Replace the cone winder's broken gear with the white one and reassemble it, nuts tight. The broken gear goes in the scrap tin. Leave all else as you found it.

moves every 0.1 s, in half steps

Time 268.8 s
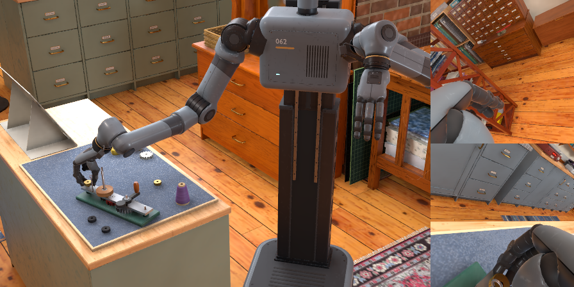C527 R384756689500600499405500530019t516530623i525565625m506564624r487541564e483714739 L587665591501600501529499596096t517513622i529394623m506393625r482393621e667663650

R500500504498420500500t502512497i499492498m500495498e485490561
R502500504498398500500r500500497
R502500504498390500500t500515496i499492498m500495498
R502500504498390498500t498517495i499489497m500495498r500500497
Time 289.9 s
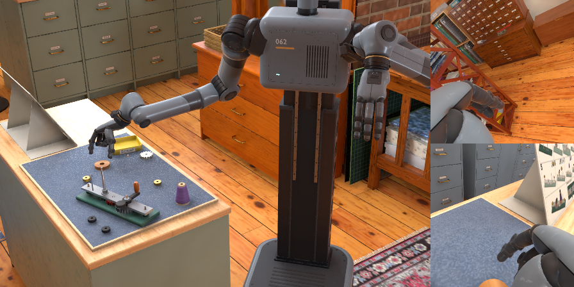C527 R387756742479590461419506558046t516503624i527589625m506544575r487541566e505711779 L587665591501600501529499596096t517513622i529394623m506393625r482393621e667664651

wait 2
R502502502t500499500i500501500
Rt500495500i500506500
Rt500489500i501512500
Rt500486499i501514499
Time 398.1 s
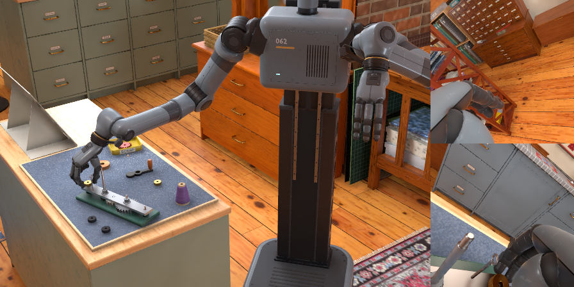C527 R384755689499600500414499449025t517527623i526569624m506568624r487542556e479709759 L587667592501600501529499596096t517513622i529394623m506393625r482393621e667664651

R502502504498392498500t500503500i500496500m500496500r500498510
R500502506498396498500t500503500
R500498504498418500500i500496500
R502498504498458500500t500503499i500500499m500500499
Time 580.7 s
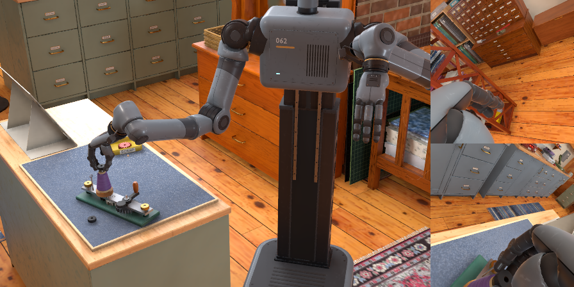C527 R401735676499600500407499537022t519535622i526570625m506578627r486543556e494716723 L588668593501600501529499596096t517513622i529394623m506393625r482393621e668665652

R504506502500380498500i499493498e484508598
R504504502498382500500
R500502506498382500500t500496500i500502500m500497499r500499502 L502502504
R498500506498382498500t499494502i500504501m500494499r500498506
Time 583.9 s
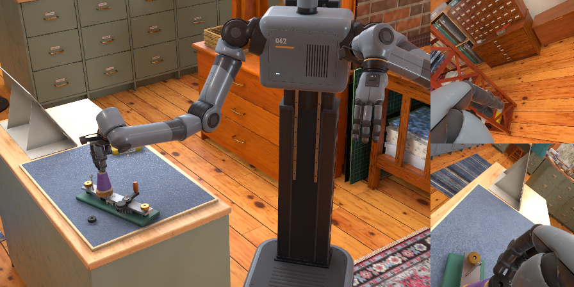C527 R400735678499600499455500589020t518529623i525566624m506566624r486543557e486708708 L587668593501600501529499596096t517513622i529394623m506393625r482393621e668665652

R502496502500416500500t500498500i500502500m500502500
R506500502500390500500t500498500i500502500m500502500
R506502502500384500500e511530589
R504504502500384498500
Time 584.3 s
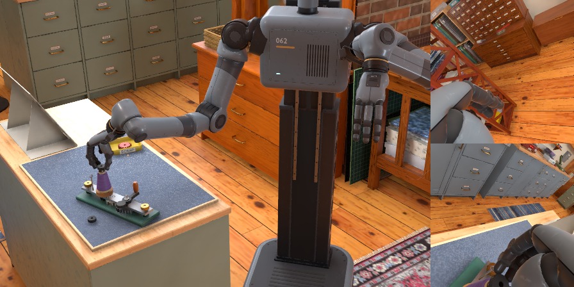C527 R400734677499600499407499536025t518527623i526569624m506569624r486543557e491716726 L587668593501600501529499596096t517513622i529394623m506393625r482393621e668665652

R504506500500384498500
R504506502498384498500
R504504502498382498500e458480578
R504502502498382500500
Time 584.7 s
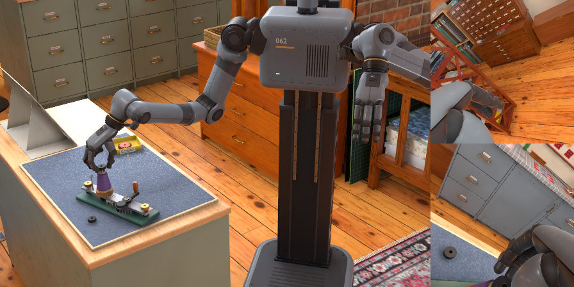C527 R401734676499600500413499450025t518527623i526569624m506569624r486543557e488716747 L587668593501600501529499596096t517513622i529394623m506393625r482393621e668665652

R502502504498384498500
R502504502498386496500t500498500m500499500r500499504
R504506500498384496500r500499505e415444491
R504506502498384496500t499498500r500499505
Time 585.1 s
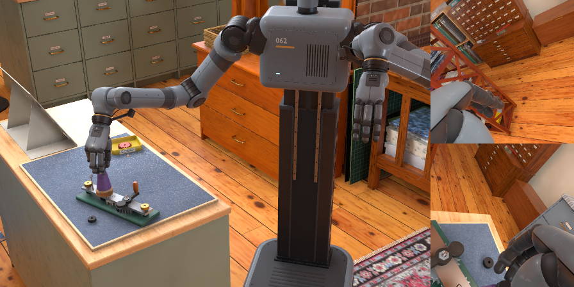C527 R402735676499600501484500401027t518525623i526569624m506569624r487542560e474706756 L587668593501600501529499596096t517513622i529394623m506393625r482393621e668665652

R500502502498384496500m500500501r500499504
R498498504496418498500t498501500
R496496502496468498500
R500498500t496504500
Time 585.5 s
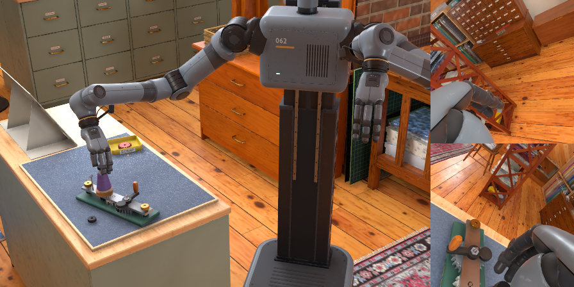C527 R402735676499600499541499409031t519521624i526569624m506569625r487541563e462696751 L587668593501600501529499596096t517513622i529394623m506393625r482393621e668665652

R502498500500500498500t496505499
Rt496506499
Rm500499500r500500503
Rt499503499i500497500m500495500
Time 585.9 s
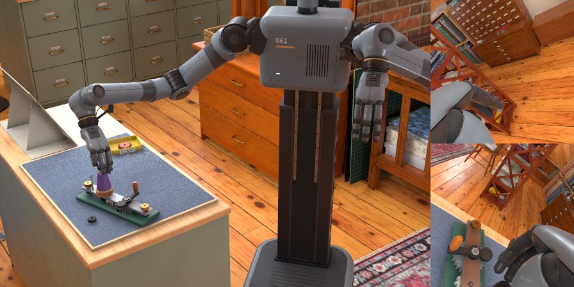C527 R402735676499600499542499409030t517522624i526569624m506568625r487541564e462696751 L587668593501600501529499596096t517513622i529394623m506393625r482393621e668665652

hold
Ri500496501
Rt499504499i500501500m500500499
Rt499509499i500500499m500499499r500500499
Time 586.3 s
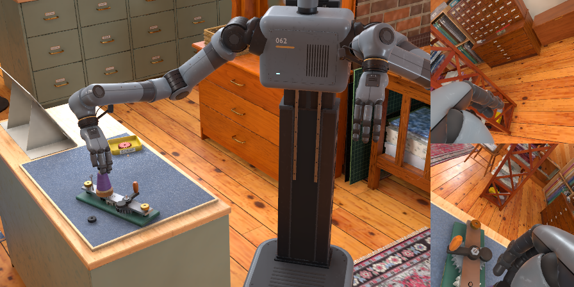C527 R402735676499600499542499409027t518521624i525566625m506564624r487541566e462696751 L587668593501600501529499596096t517513622i529394623m506393625r482393621e668665652

Rt500514498i500498499m500497499r500500497
Rt500517497i500496499m500495499
Rr500500497
Ri500497500m500497499r500500497
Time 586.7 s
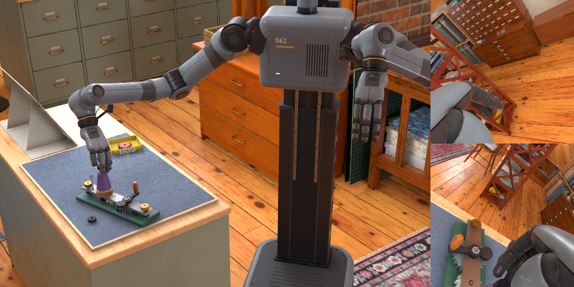C527 R401735677499600499542499409021t518525624i525563623m506561624r487541563e462696751 L587668593501600500529499596096t517513622i529394623m506393625r482393621e668665652

Ri500498500
R502498496500518500500r500500497
R498496500500544500500r500500497
R496494506498558502500e529528506
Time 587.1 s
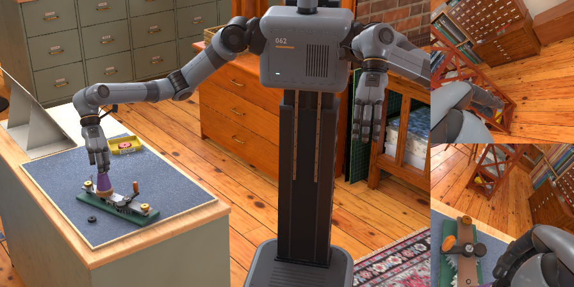C527 R401735677499600500522500402019t519527624i525561624m506563624r487541559e465698753 L587668593501600501529499596096t517513622i529394623m506393625r482393621e668665652

R493494511498562502500m500496498r500501497
R495494508498578502500t499513497i500497499m500491497
R496496504500600502500t499511497m500489496e554544494
R496496504498614500500i500495499r500501499 L500500504
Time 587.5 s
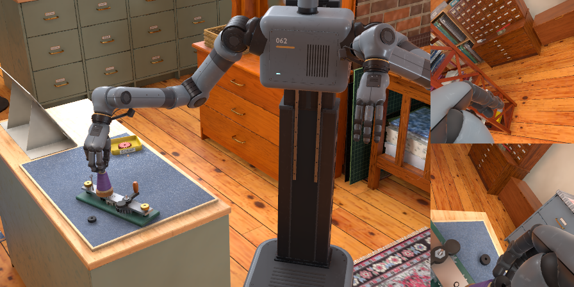C527 R400735677499600500459499409018t519529623i525562624m506564625r487542557e476707757 L588668593501600501529499596096t517513622i529394623m506393625r482393621e668665652

R496498506498618500500
R497498508500616502500 L500500504
R499498508500616502500t498509498i500496499m500492497
R499498508502616502500t498508498
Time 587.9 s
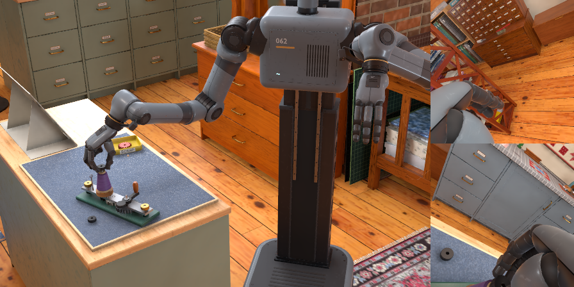C527 R400735677499600498403499474018t519529624i525562624m506564625r486543556e489716747 L587668592501600501529499596096t517513622i529394623m506393625r482393621e668665652

R499498510502618502500t498507498i500497499
R501498510502618500500t498507498i500498499m500493497
R501498510502616500500t497506499m500494498 L505500508
R503498508502616500500t497507498m500492497
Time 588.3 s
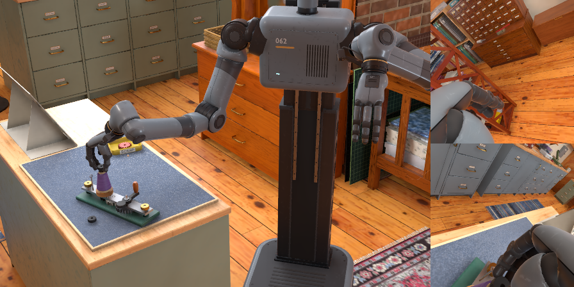C527 R399736678498600498419500559020t518526624i525562624m506563624r486543556e491715724 L587668592501600501529499596096t517513622i529394623m506393625r482393621e668665652

R504498506502616500500t498509498 L507498507
R504498504502582500500m500494498
R504498504502534498500t501510498m500496498
R504498502t501504499i500499500m500498499 L504500506
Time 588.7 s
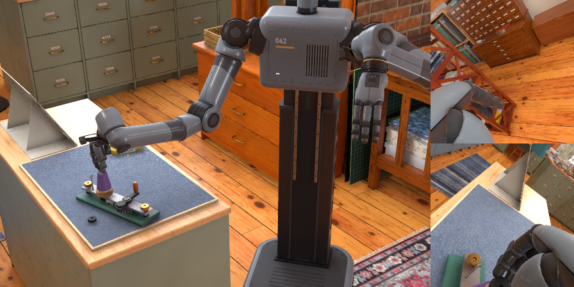C527 R399736679499600499456501590020t517526624i525562624m506562624r486543556e486708708 L587668592501600501529499596096t517513622i529394623m506393625r482393621e668665652

R504498504500498500500t500499500i500501500m500500499 L506500506
R504498502500464500500t500498500m500501500e500510520
R504500502500416500500t500498500i500502500m500502500
R504500504500390500500t500497500i500502500m500502500
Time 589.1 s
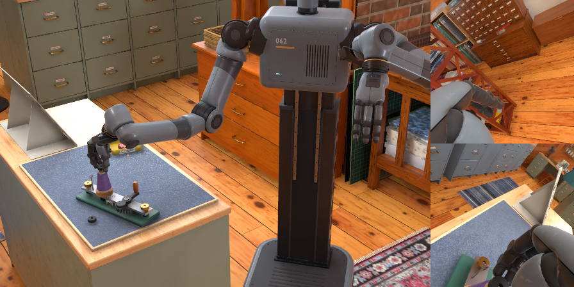C527 R399735678498600499431500572023t517524624i525564624m506563624r486543556e488712716 L587668592501600501529499596096t517513622i529394623m506393625r482393621e668665652

R504500504500386500500t500497500i500503500m500503500
R504502502500384500500t500498500m500502500e503516590
R504504502500382500500i500501500
R502502506500384498500 L500502504
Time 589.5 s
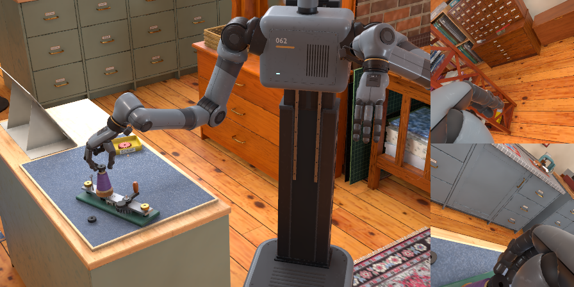C527 R400735678498600500400498492028t517521624i525567624m506566624r486543556e491717739 L587668593501600501529499596096t517513622i529394623m506393625r482393621e668665652

R500500506500386498500
R500500504498384498500
R500502506498384498500 L502500502
R500500506498384498500
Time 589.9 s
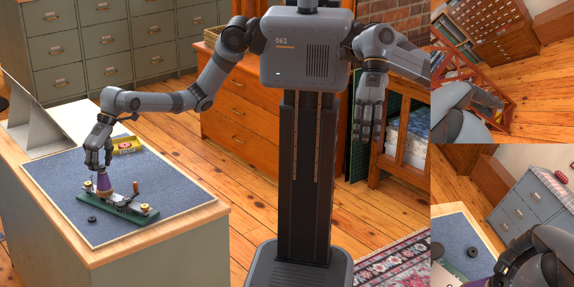C527 R400735678498600501452500412029t517521624i525567624m506566624r486543556e482711756 L587668593501600501529499596096t517513622i529394623m506393625r482393621e668665652

R500500504498384498500t500504499i500501500r500498505
R500498504498386496500r500498510e411438463
R502498504500388496500t500508499i500499500m500498500
R502496502498420498500t501511498i500496499m500496499r500500503
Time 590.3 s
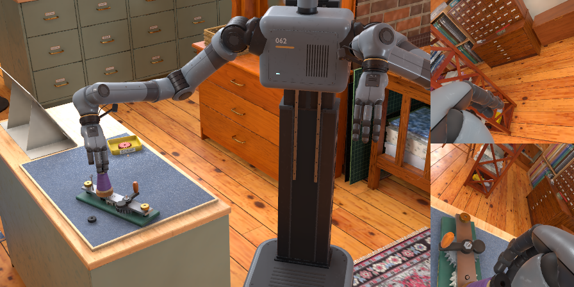C527 R400735678498600500526500403025t517525623i525568624m506567624r487540565e465698754 L587668593501600501529499596096t517513622i529394623m506393625r482393621e668665652

R500496504498466498500t501513497i500494499m500494498r500500497
Rr500500497
Rt500507498r500500497
R504498502500536500500t500505499i500496499r500500497
